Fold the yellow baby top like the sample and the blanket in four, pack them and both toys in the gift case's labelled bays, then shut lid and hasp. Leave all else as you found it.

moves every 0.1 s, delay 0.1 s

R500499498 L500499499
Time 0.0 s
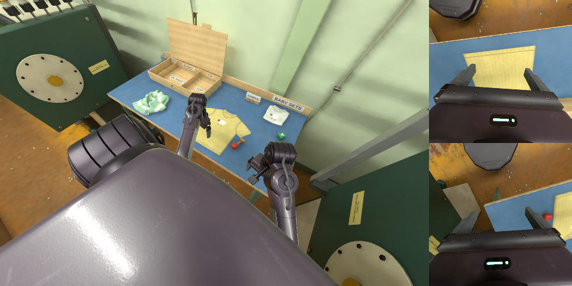C558 R544646297500600500431500572110e543624212 L479666374500600500431500572110e465625286 E546557

hold
Re508499502
R500500499e513499503
Re513498503
hold
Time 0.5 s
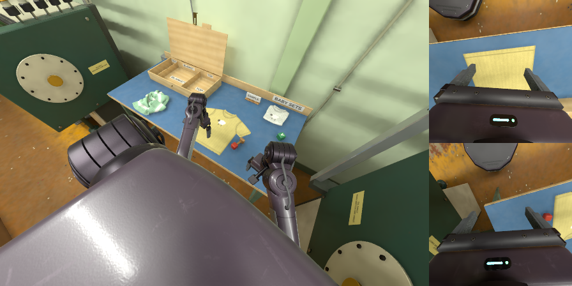C558 R544646297500600500431500572110e547623212 L479666374500600500431500572110e465625286 E546557

hold
hold
B500501500
L500499498 B501505501
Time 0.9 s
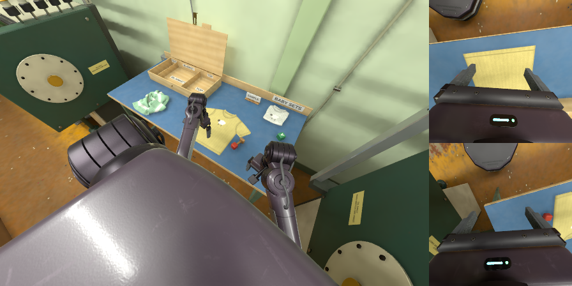C558 R544647297500600500431500572110e548623212 L479666374500600500431500572110e465625286 E546557

B504512503
B506519506
B508527508
B509533509
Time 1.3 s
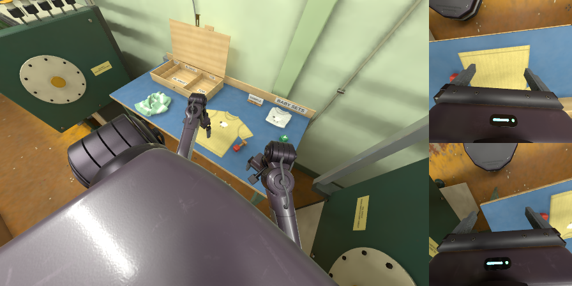C558 R544647297500600500431500572110e547623214 L479666375500600500431500572110e464625287 E546557

B511539510
B513544512
B514549513
B514553514
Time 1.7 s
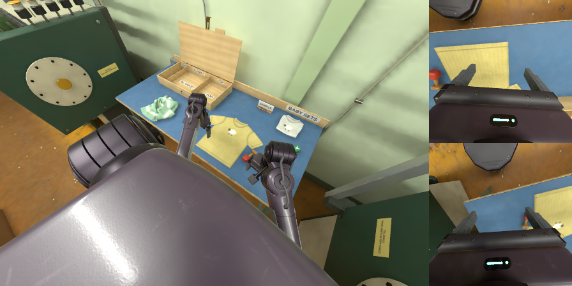C558 R544647297500600500431500572110e547623213 L479666375500600500431500572110e464625286 E546557

B515556515
B516557516
B516558516
B516558516
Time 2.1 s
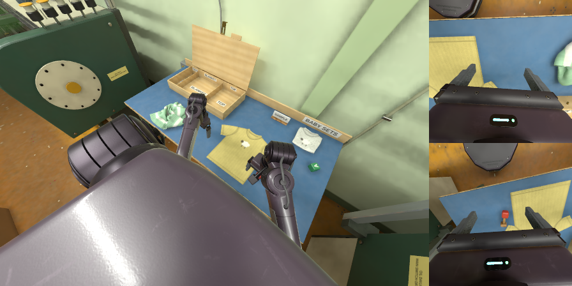C558 R544647297500600500431500572110e548623212 L479666374500600500431500572110e465625286 E546557

B516556515
B515554515
B514551514
B514547513
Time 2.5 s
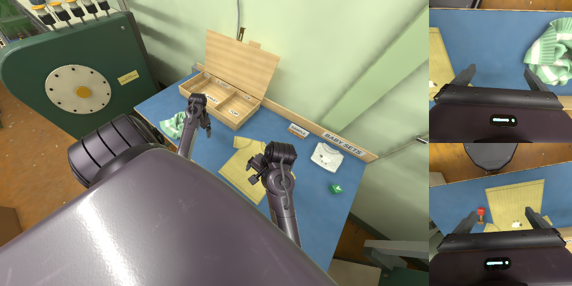C558 R544647296500600500431500572110e548623211 L479666374500600500431500572110e465625285 E546557

B512542512
B510537510
B509531508
B508524506
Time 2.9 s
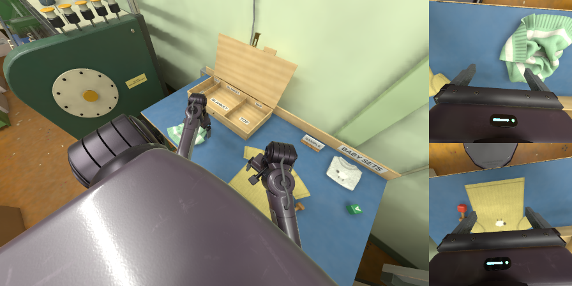C558 R545647296500600500431500572110e548623211 L480666373500600500431500572110e465625284 E546557

B505517505
B502509503
hold
hold
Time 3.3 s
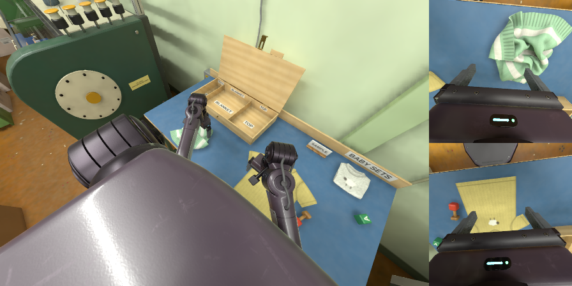C558 R545647296500600500431500572110e548623211 L480666373500600500431500572110e465625284 E546557

hold
hold
hold
hold
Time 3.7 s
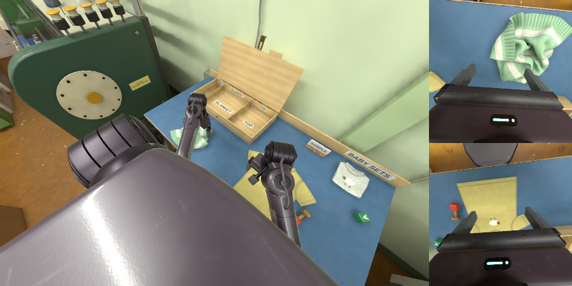C558 R544647297500600500431500572110e547623212 L479666374500600500431500572110e465625286 E546557

hold
hold
hold
hold
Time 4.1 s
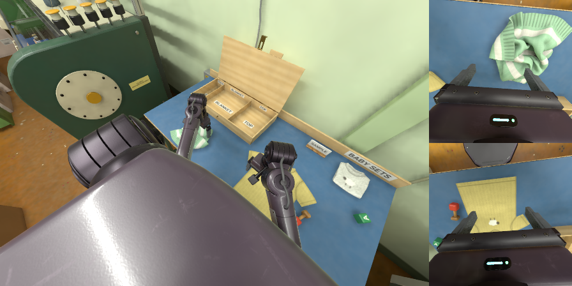C558 R544647297500600500431500572110e548623212 L479666374500600500431500572110e465625286 E546557

E495500
E475500
E443500
E410500
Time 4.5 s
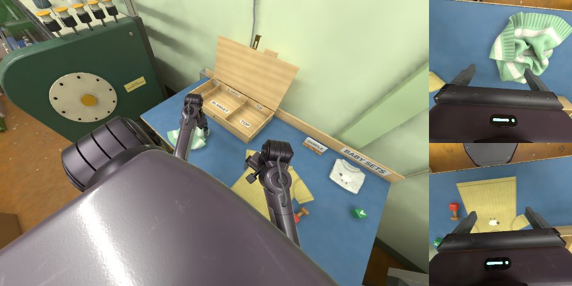C558 R538647301500600500424500565110e549623217 L466666372500600500424500565110e460625282 E541557

E386501
E376501
E383501
E406500
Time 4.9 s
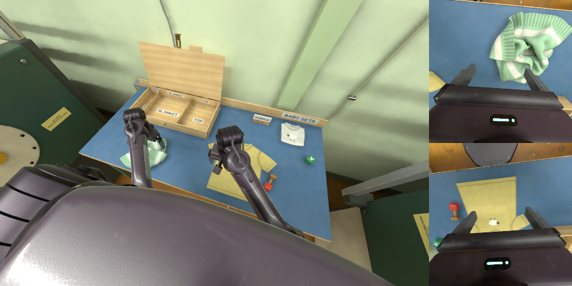C558 R499647311500600500402500520110e549623243 L401666338500600500402500520110e439625257 E512557

E441500
hold
hold
hold
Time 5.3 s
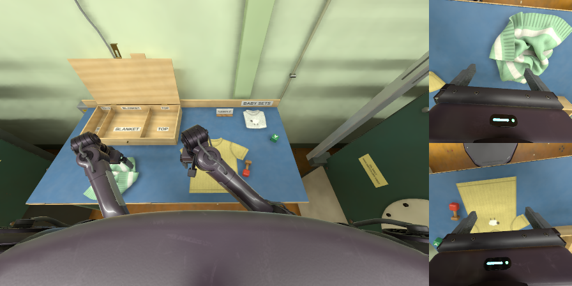C558 R483647309500600500400500500110e546623253 L382666316500600500400500500110e435625244 E500557

hold
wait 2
R503501504503499502497 L506498502500505500497
R505503509507498503494 L511497505500510500494
R507503511508498503500 L515497507500511500500
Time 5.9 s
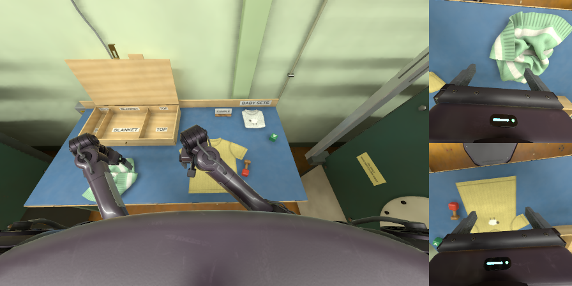C558 R483647311498600503400498499110e548624253 L383666317500600500400500505110e436625244 E500557

R507503512508498504490 L517497508500511500490
R507504514508498504500 L517497508501511500500
R508504515509498504496 L518497509501511500496
R509504515509498503500 L519496510500511500500
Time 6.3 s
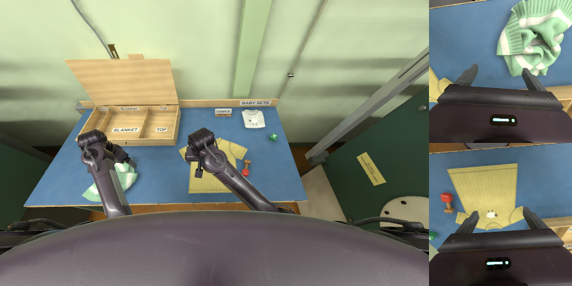C558 R486649317493599515400494495096e552625250 L390665321500600500402500522096e438625245 E500557

R510504515507497503495 L521496510500512500495
R511505516505492500500 L522496511500512500500
R511505516503487497494 L523496512500511500494
R512505516502485496500 L524497512500511500500
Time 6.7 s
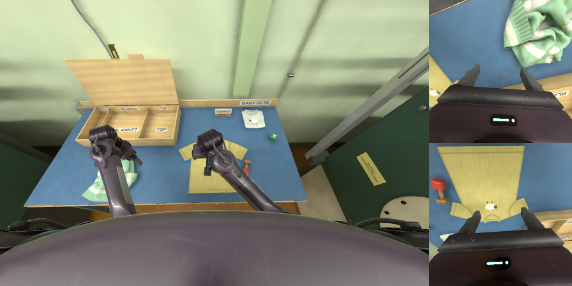C558 R490651325489597523401493485085e553625248 L398664326500600500408500539085e439625247 E500557

R513505516501484496495 L525497512500511500495
R514504516501484496500 L526496513500511500500
R514503517502485496494 L527495514501511500494
R515504517502485495500 L527495514501511500500
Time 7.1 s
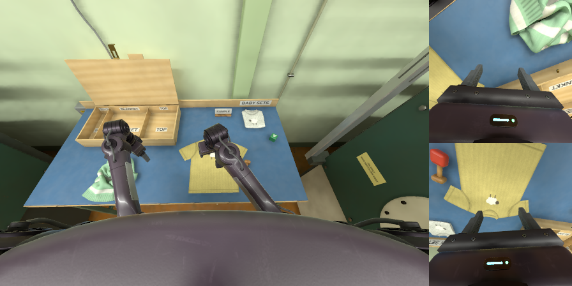C558 R495653332490597522408499461074e550625248 L409663332500600500416500554074e440625249 E500557

R515503517501485495494 L528496514500511500494
R515502517501485496500 L528496514500511500500
R515503517502485496494 L528495514500511499494
R515503517502484496500 L528495514500511499500
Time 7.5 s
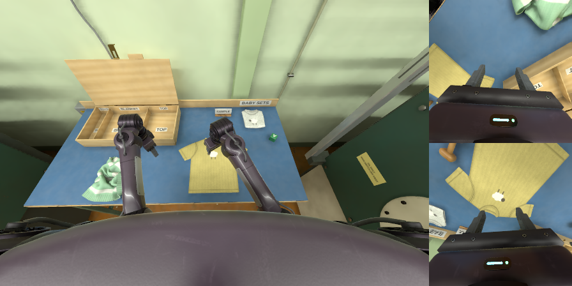C558 R501655340491597522419506441062e548624251 L421661339500600500426500567062e442624253 E500557

R516501517502484495494 L528495515500511500494
R516500516501485495500 L528496514500512500500
R516501515501485496494 L528496514501512500494
R515501515501485496500 L527496514501511500500
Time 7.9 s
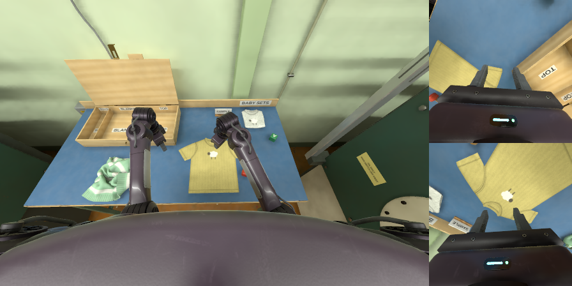C558 R508656348493597522437512424050e547623255 L433660345500600500439500580050e444622258 E500557

R515500514500486496495 L526495513500511500495
R515499513498487497500 L526495513500511500500
R514499512497488498500 L525496513500511500500
R513499511497489498500 L524496512501511500500
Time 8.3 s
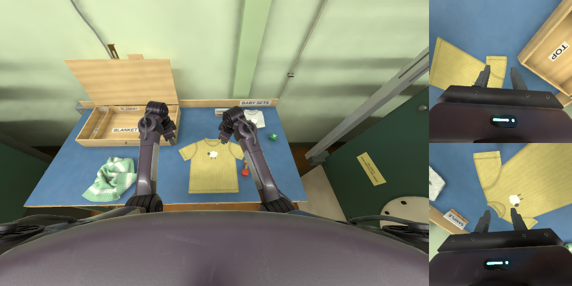C558 R514657354493598519455514412045e545621261 L445658352500600500454500589045e446620264 E500557

R513499510496489497500 L523496512501511499500
R513498509496489497500 L522497511500511499500
R513498509496489497500 L521496510500511500500
R513498508496489497500 L519496509500511500500
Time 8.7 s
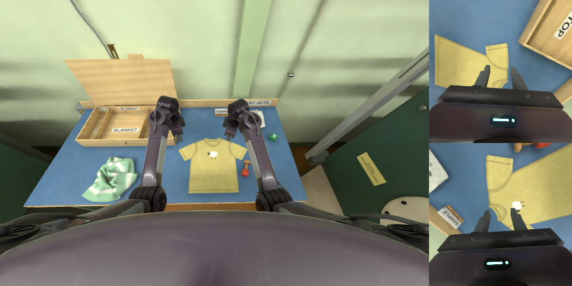C558 R520656359495599512471510405045e544617268 L454657357500600500470500595045e449617269 E500557

R512497508496489498500 L518497509500511500500
R510497507496489498500 L517497508501512500500
R509498505496489497500 L516497507501512500500
R509498504496489497500 L514497506500511500500
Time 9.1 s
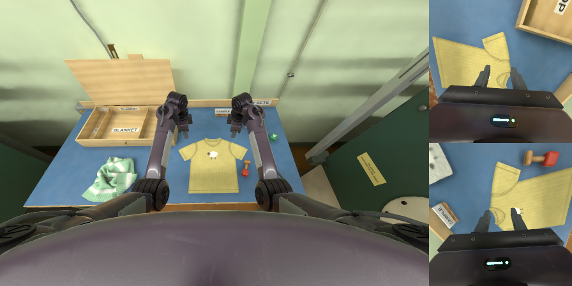C558 R524656363497600504489504401045e543613275 L462656362500600500487500599045e450614274 E500557

R508498503497489497500 L511497506500510500500
R505498502498493498500 L507498503500506499500
hold
hold
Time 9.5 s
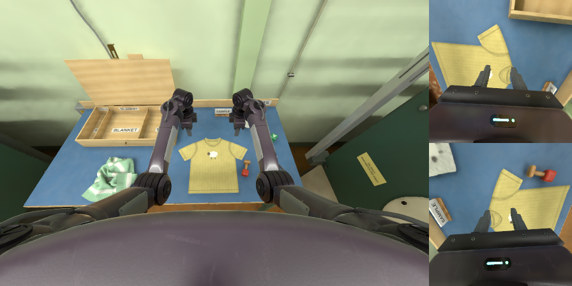C558 R527655365500600500502500400045e544611278 L466655364500600500499500600045e452612276 E500557

hold
hold
hold
R500499498 L500499498
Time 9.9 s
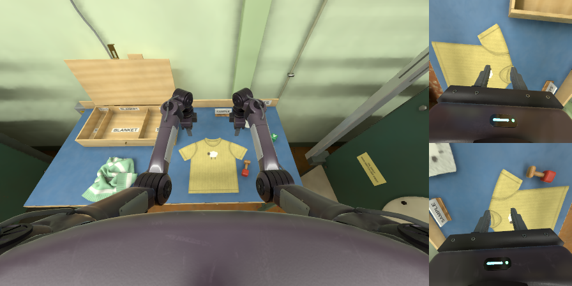C558 R527655365500600500502500400045e544611278 L466655364501600500499500600045e452612276 E500557

hold
hold
R500499498 L500499498
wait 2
R500503499e501502503 L500503499e499502503
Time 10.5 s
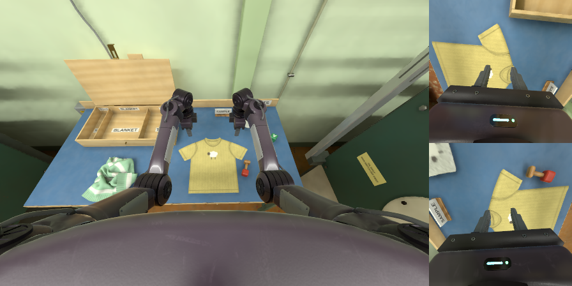C558 R527655364500600500501500400045e544611278 L466655364500600500499500600045e452613276 E500557

R500510499e501509503 L500509499e499509503
R501517498e501516503 L500517499e499516503
R500522499e501519503 L500522499e498519503
R500526499e502519503 L500526499e498520503
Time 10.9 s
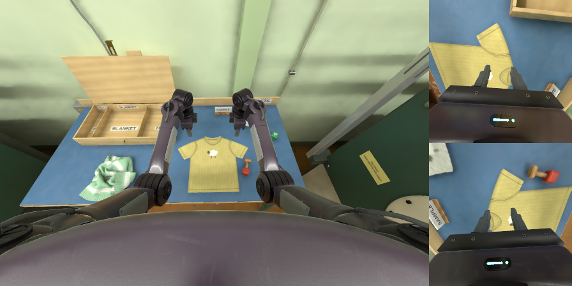C558 R527656364500600500502500400045e544611278 L466656364500600500499500600045e451613276 E500557

R500523499e502519503 L500523498e498519503
R500519499e501518503 L500520498e499518503
R500517498e500517503 L500518499e499517503
R500518498e500517503 L500518499e499517504
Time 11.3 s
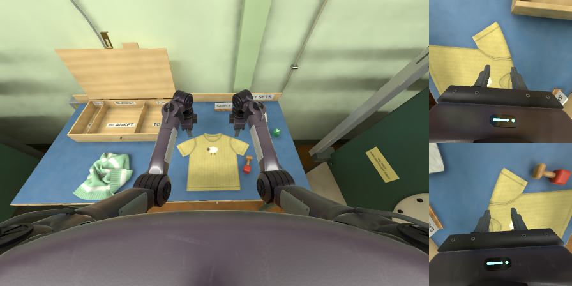C558 R527657364500600500502500400045e545611278 L466657364500600500499500600045e451613275 E500557

R500519499e500517504 L500518499e499517504
R500518499e500518504 L500518499e499518503
R500518499e500518503 L500519499e499518503
R500518499e500518503 L500518498e500518503
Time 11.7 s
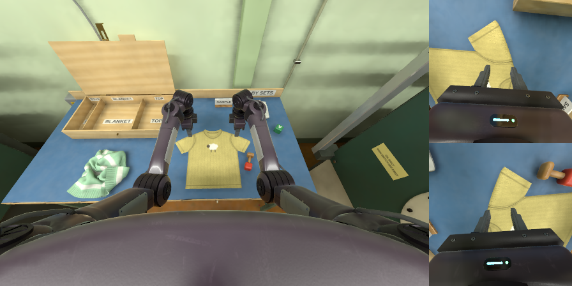C558 R527657364500600500501500400045e544611278 L466657364500600500499500600045e451613275 E500557

R500514499e499518503 L500513499e501518504
R500506499e499510503 L500506499e500510504
Le500501503
hold
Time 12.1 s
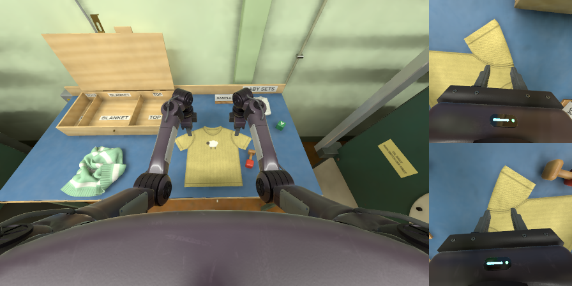C558 R527655364500600500502500400045e544611278 L466655364501600500499500600045e452613275 E500557

hold
hold
hold
hold
hold
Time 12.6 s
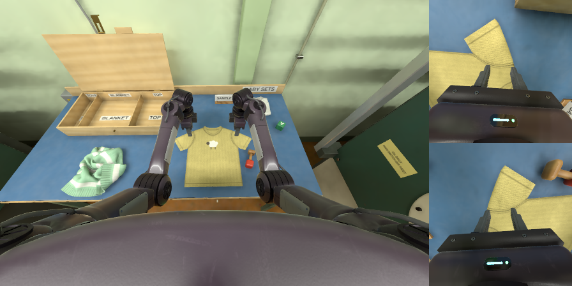C558 R527655364500600500501500400045e544611278 L466655364501600500499500600045e452613276 E500557

Re503502498
hold
hold
hold
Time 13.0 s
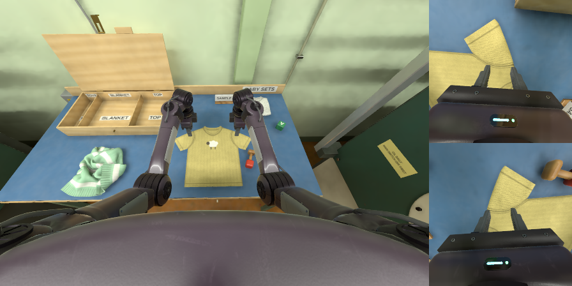C558 R527655364500600500501500400045e545612277 L466655364500600500499500600045e452613276 E500557

Re503500501
hold
R498499494500498500500 L501499499501502500500
R495498486500495500500 L502499501501505500500
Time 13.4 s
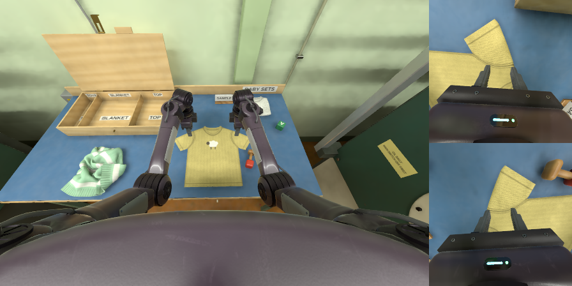C558 R527655364500600500503500400045e546613276 L466655364501600500500500600045e452613275 E500557

R491499479500492500500 L503500501500508500500
R490499476500491500500e502509485 L504499502500509500500
R488499475500490500500e503509484 L505500502500511500500
R488499473500489500500e501509483 L505500503500512500500
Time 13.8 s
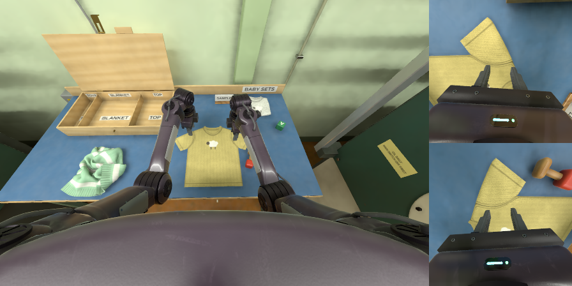C558 R522655354500600500516500401045e546617268 L468655365500600500514500599045e452611277 E500557

R486499472500488500500 L505500503500512500500
R485500470500487500500 L505500503500513500500
R484500469500486500500 L506501503500514500500
R484500469500485500500 L506500503501515500500
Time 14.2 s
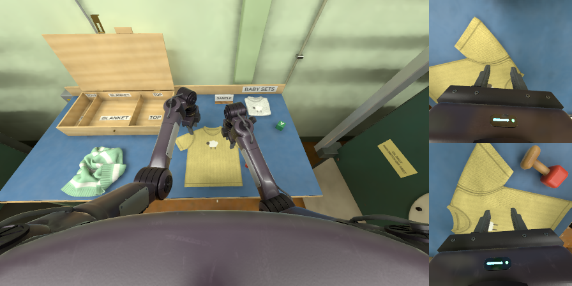C558 R516655341500600500535500407045e546622258 L470656367500600500533500594045e452609280 E500557

R483501469499484500500 L505501502501516500500
R482501469499484500500 L505502503500516500500
R482501470500484500500 L505502503500516500500
R482502471500483500500 L504502503500517500500
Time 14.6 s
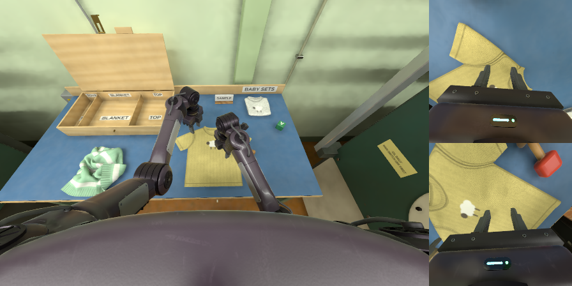C558 R508655328500600500557500418045e546624249 L473657369500600500556500583045e452607283 E500557

R482503471500483501500 L504502503501517500500
R481504472499483501500 L505502502501517500500
R481504474499483500500 L504503501500517500500
R481503476500483500500 L504503502500517500500
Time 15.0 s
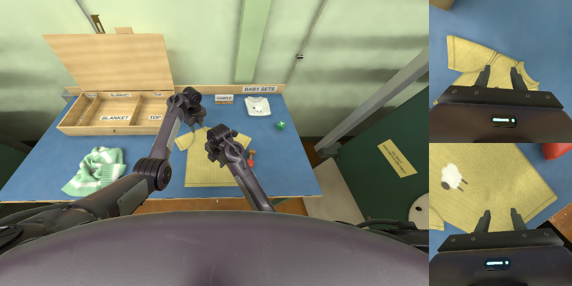C558 R499657316500600500577500436045e546625242 L474658371500600500575500566045e452604286 E500557

R482504478500483500500 L503504501500517500500
R482505479500483500500 L503503501500517500500
R482505481500484500500 L503504500500516500500
R483505482500485500500 L502503501501516499500
